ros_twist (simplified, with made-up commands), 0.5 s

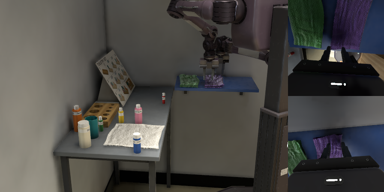R 548 -168 131, 17 -12 -98, -58 -82 -1, 34. L 431 11 141, 11 -7 -99, -58 -81 0, 35. Base. Camera -1112 1231 688, 85 -43 -32, -46 -89 -2

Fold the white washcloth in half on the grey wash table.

right_twist: {linear: {x: 0.004, y: 0.012, z: 0.017}, angular: {x: -0.02, y: 0.01, z: 0.00}}
right_gripper: {position: 0.034}
left_twist: {linear: {x: -0.008, y: -0.013, z: 0.011}, angular: {x: -0.02, y: -0.01, z: 0.00}}
left_gripper: {position: 0.035}
cmd_vel: {linear: {x: 0.000, y: 0.000}, angular: {z: 0.000}}
